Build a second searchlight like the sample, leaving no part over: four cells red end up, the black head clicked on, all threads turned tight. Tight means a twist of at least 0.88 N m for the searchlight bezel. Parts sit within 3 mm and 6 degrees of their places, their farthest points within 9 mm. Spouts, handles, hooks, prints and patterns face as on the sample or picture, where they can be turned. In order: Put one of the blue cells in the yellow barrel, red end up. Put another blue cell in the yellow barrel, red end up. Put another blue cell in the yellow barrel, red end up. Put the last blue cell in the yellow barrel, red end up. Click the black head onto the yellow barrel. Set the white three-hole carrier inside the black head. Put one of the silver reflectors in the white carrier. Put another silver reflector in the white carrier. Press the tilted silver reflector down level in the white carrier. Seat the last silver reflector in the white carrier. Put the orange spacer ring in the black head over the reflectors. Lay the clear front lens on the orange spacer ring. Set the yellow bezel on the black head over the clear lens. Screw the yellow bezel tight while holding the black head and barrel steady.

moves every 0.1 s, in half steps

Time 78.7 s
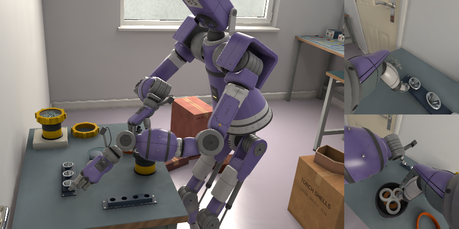C524 R480666569510597476413497451005t515532625i515561625m507543574r490540566e480646661 L430684522435575516524500597032t515486625i516421626m506456574r490459566e543650544

R420492508485526498500t500489500i500511500e491494527 L482500527500488500500e477502524
R409500509483532496500t500484500i500516500e495498530 L477512533500488500500e471502532
R405506510481534497500t500486500i500514500 L475522529500490500500e468500535
R405510510481532499500 L477526523500492500500e471498530
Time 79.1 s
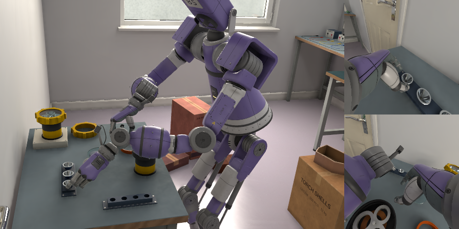C524 R463666570506593464405494469027t515518625i515576625m507543574r490540566e478646667 L426686528434575512517500599032t515486625i516421626m506456574r490459566e537651550

R405512510481532499500 L481522513
R405516510481532499500t500499500 L487516505t500495500i500505500
R405520510481534499500 L492510500
R409524509481534499500 L496506499t500495500
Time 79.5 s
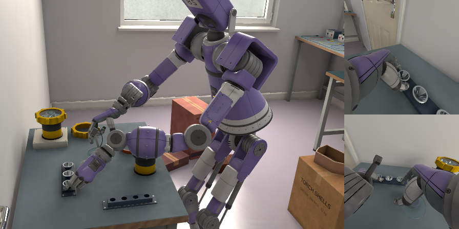C524 R440669571496587450400494496032t515514625i515579625m506543574r490540566e480647669 L422690529434574510515500599027t515482625i516425626m506456574r490459566e533650553

R413528508481532499500e506506492 Lt500495500i500505500
R413536508481532499500e507504486 L500500500t500496500i500505500
R415542507481534499500e510508477 Lt499496500i499505500
R427546504481532499500e511510472 Lt499495500i499505500
